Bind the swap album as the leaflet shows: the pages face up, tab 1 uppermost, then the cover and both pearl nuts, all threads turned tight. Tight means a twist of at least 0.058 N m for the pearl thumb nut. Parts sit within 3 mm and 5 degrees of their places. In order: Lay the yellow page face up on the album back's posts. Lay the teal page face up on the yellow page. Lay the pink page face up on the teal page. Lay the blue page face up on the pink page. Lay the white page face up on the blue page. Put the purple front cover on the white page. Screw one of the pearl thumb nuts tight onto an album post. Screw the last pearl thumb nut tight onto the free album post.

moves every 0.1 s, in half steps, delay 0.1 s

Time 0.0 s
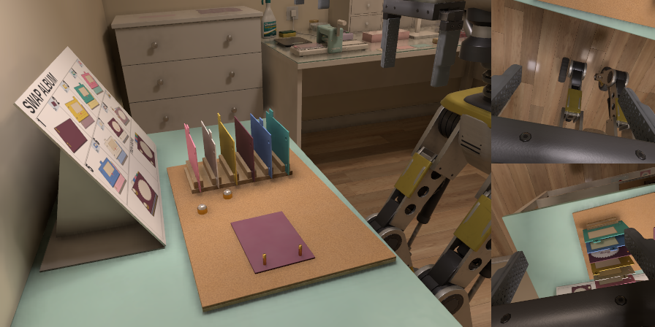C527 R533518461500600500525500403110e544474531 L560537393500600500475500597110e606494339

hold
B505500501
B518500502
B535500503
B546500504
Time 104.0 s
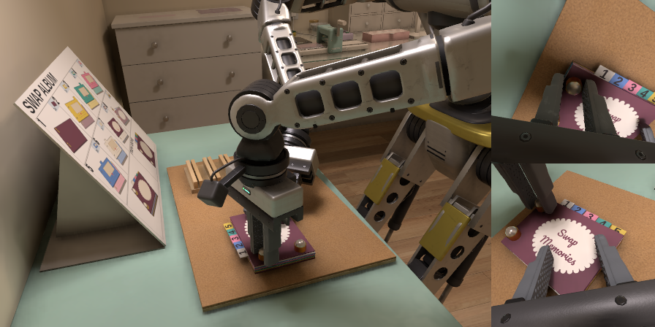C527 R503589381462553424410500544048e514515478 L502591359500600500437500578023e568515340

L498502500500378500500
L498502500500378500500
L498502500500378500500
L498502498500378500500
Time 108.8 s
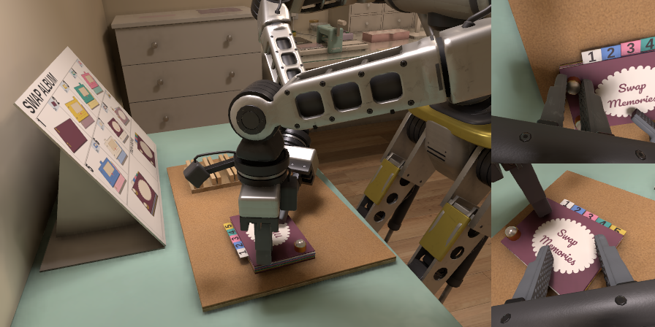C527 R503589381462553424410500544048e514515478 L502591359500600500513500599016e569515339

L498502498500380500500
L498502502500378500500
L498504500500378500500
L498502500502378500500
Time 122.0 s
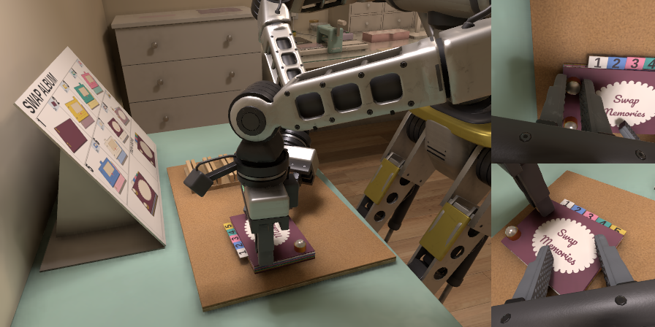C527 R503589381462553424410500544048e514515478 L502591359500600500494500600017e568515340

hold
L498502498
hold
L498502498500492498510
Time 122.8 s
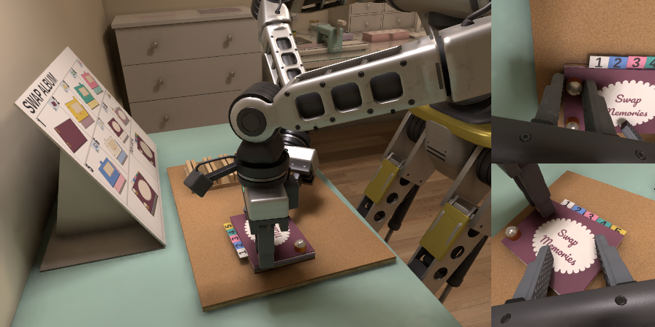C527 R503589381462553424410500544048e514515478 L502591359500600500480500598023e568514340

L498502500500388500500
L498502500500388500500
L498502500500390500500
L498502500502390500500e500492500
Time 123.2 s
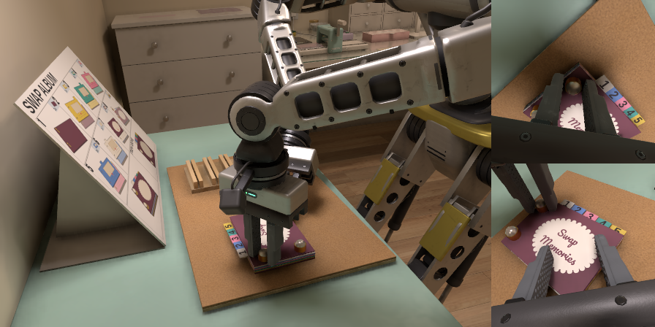C527 R503589381462553424410500544048e514515478 L502591359500600500415500553023e568515340

L498502500502388500500
L498502498500404500477
L500504498500484500500
L498502500500570500500
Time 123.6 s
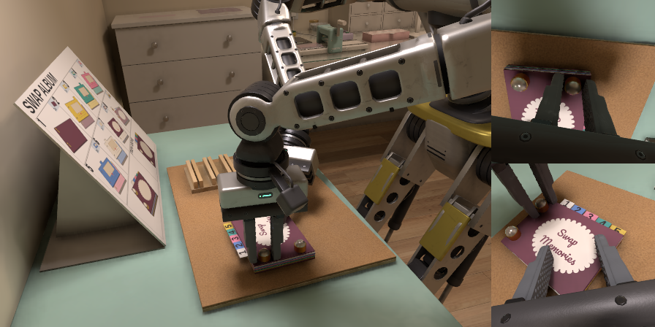C527 R503589381462553424410500544048e514515478 L502591359500600500402500478017e568514340

L498502500500612498500
L498502500500620498500
L498502498500622500500
L498502498500622500500
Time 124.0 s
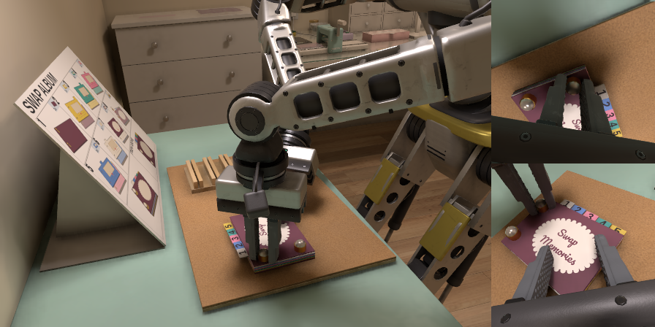C527 R503589381462553424410500544048e514515478 L502591359500600500409500542017e568515340

L500504500500622500500
L500504498500614500500
L500504498500574500500
L498502498
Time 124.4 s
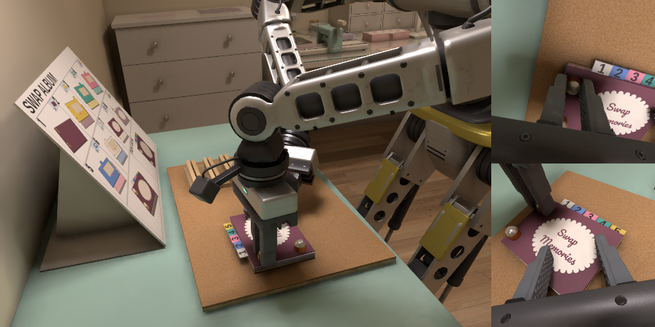C527 R503589381462553424410500544048e514515478 L502591359500600500474500597017e569515340

hold
hold
L498502498500530498500e498490502
L498502498500554498500
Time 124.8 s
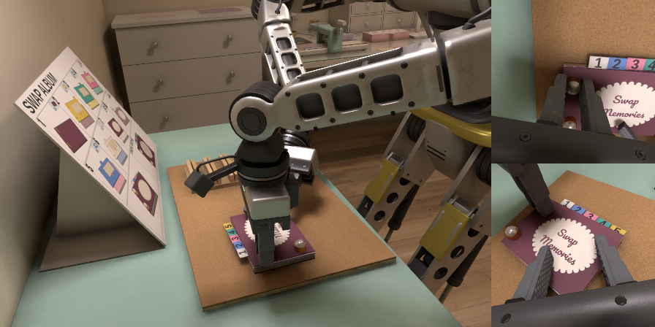C527 R503589381462553424410500544048e514515478 L502591359500600500486500599017e569515339

L498502498498542500500
hold
L498502498500502500500
hold
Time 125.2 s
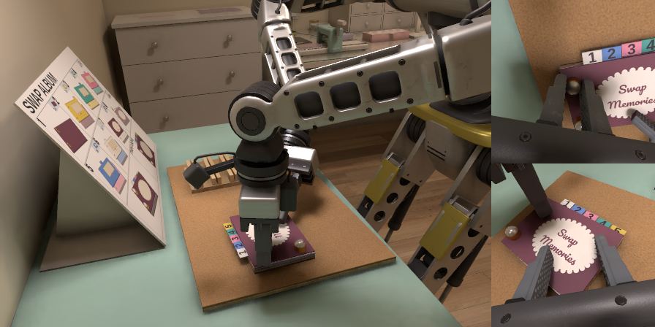C527 R503589381462553424410500544048e514515478 L502591359500600500512500599017e568514340

L498502498500492500510
L498502498500452500506
L498502500500410500500
L498504500500390500500
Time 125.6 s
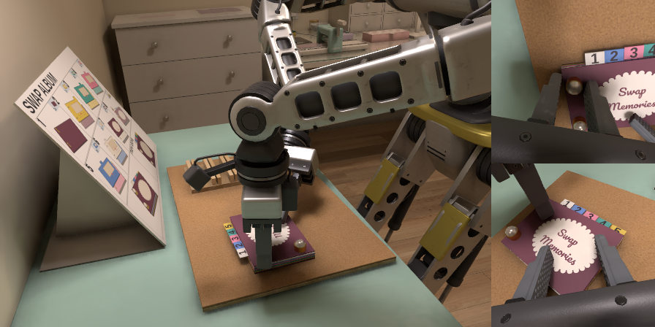C527 R503589381462553424410500544048e514515478 L502591359500600500498500600023e568514340

L498504500502384500500
L498502500502384500500
L500502500500384500500
L500502500500384500500e496496501
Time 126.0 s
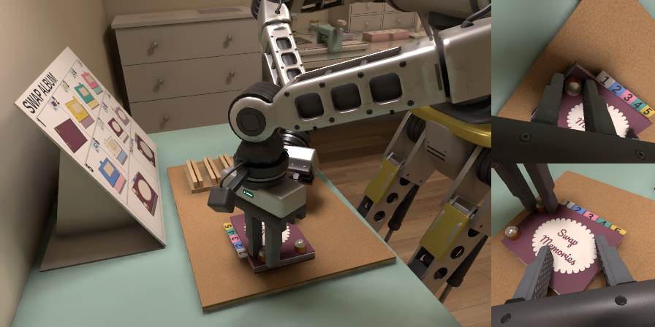C527 R503589381462553424410500544048e514515478 L502591359500600500425500566023e568515340

L498502500502384500500
L498502500502384500500
L498502498500384500500
L498502498500384500500
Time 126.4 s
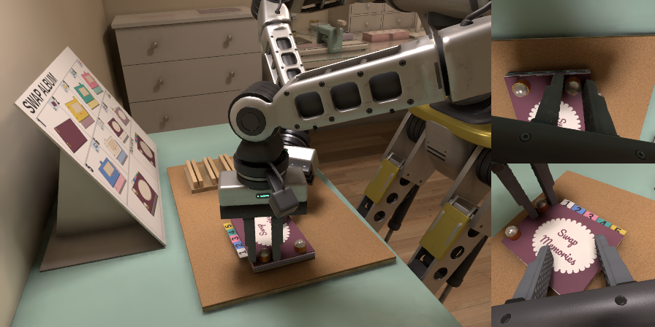C527 R503589381462553424410500544048e514515478 L502591359500600500401500487023e568515340

L498502500500384500500e498492502
L498502498500384500500
L498502500500384500500
L500504500502384500500
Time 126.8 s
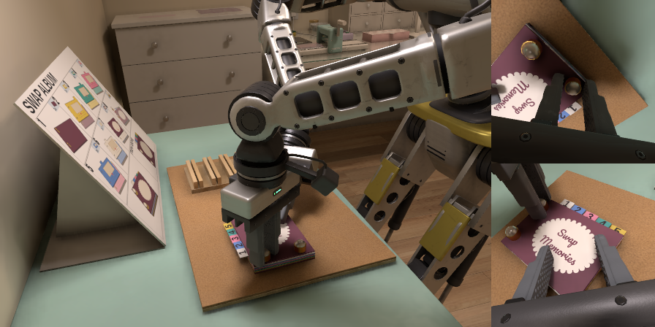C527 R503589381462553424410500544048e514515478 L502591359500600500444500417023e568514340

L498502500500384500500
L498502498500384500500
L498502500500400500477
L498502498500480500500
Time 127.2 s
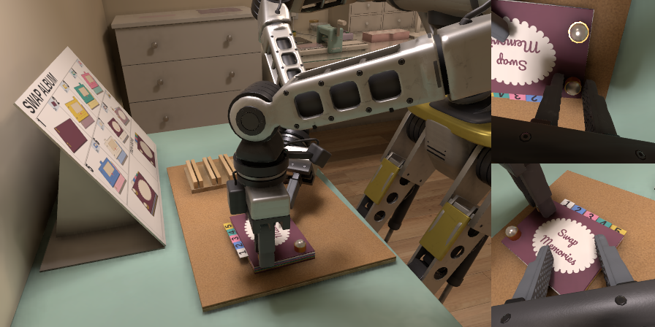C527 R503589381462553424410500544048e514515478 L502591359500600500526500403023e568514340

L498502498500568500500
L498502498500612498500
L500502500500622498500e500496500
L498502498500624500500
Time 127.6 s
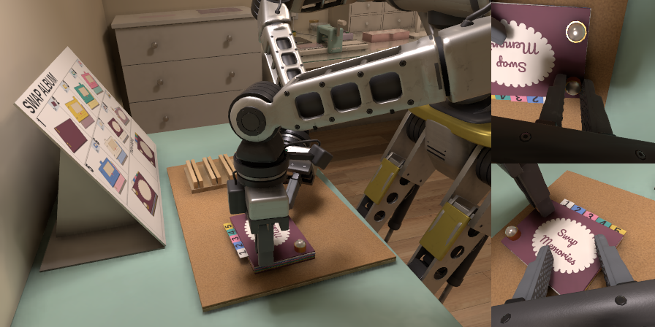C527 R503589381462553424410500544048e514515478 L502591359500600500501500400018e568515340

L498502500500624500500
L498502500500622500500
L498502500500622500500
L498502498500622500500
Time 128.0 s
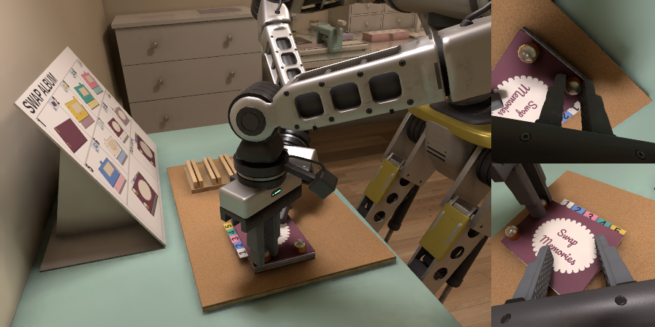C527 R503589381462553424410500544048e514515478 L502591359500600500422500437018e568515340

L498504498500622498500e495496503
L498504498500624500500
L498504500500624500500
L498502500500622500500
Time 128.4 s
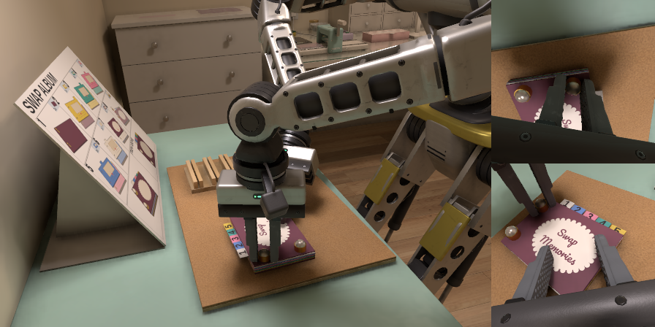C527 R503589381462553424410500544048e514515478 L502591359500600500402500521018e568514340

L500502500500622500500
L500502500500624500500
L498502498500614500500
L498504498500572500500
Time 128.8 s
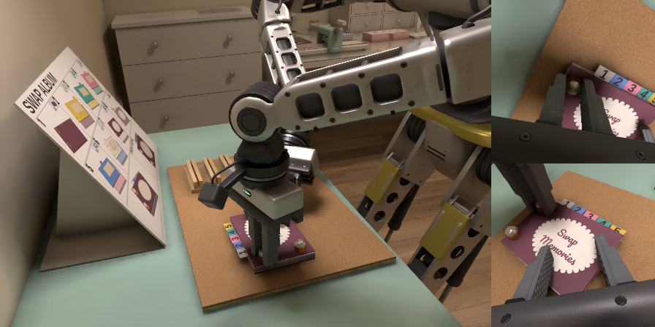C527 R503589381462553424410500544048e514515478 L502591359500600500456500590017e569515340

L498504498500528500500
hold
hold
L498504498500500498523
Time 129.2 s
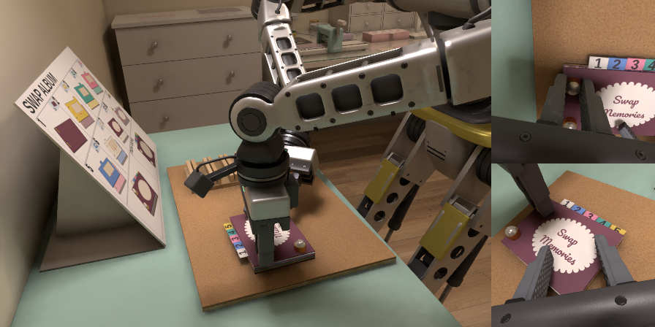C527 R503589381462553424410500544048e514515478 L502591359499600500486500599017e569515339

hold
L498502500
hold
R503518505 L498496500
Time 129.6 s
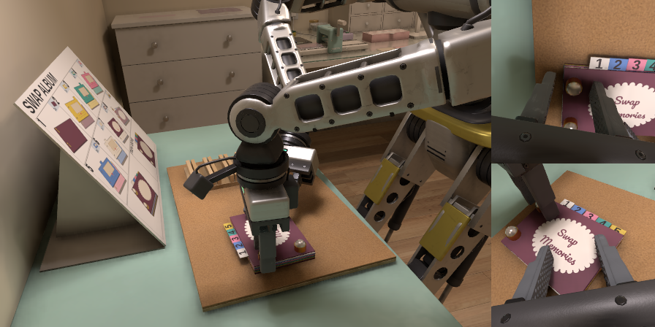C527 R503589381462553424410500544048e514515478 L502591359500600500486500599040e568515340

R505486505 L500474498
R507452509 L503448496e508468491
R510430524 L514432488
R521438546502500500540 L524430480500500500540
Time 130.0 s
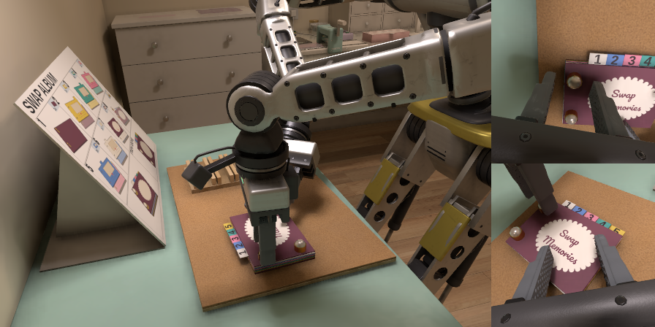C527 R503585382463555425410500544048e514509478 L502586358500600501486500599040e569512339

R525446557500500500540 L529432471500500500540
R525450555500500500540 L529434471500500500540
R520458548500500500521 L526444476500500500530
R516470535 L521460483
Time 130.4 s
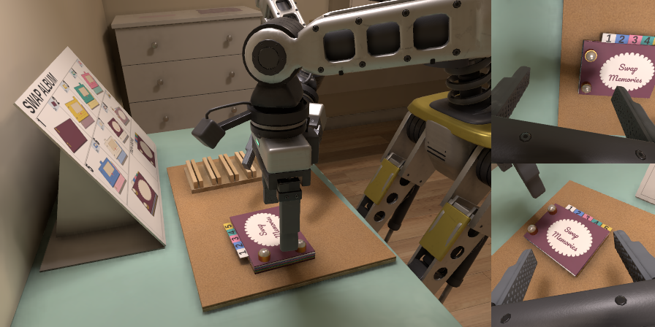C527 R508573393463556426410500544098e512497487 L508571353500600500486500599099e577506334

R509484520 L510480490
L503492496
L500500500
hold
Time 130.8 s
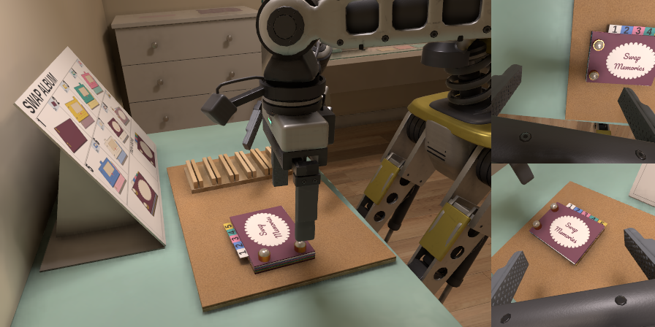C527 R510568398463556426410500544109e512492492 L511565351500600500486500599110e581504332

hold
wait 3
L502500502
hold
hold
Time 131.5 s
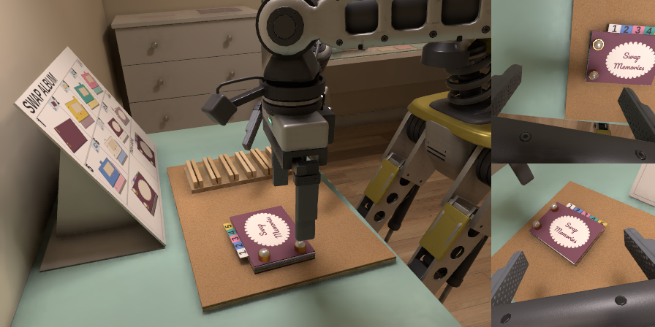C527 R510568397463556426410500544109e512493491 L511565351500600500486500599110e580504332

hold
hold
hold
hold
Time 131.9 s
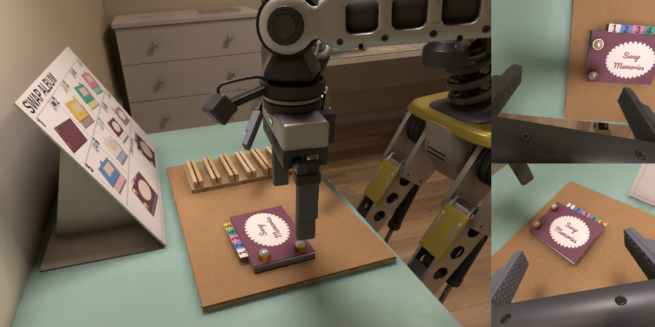C527 R510568397463556426410500544109e512493491 L511565351500600500486500599110e581504332

hold
hold
hold
hold
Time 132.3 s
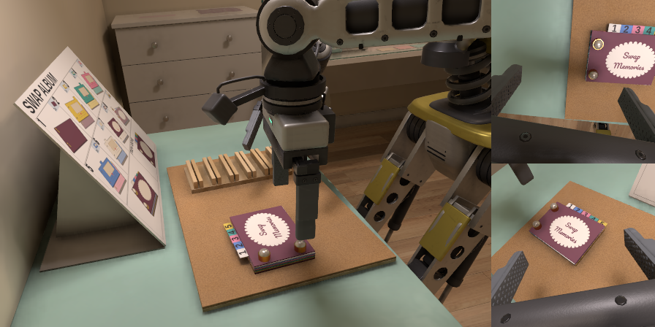C527 R510568397463556426410500544109e512493491 L511565351500600500486500599110e581504332

done
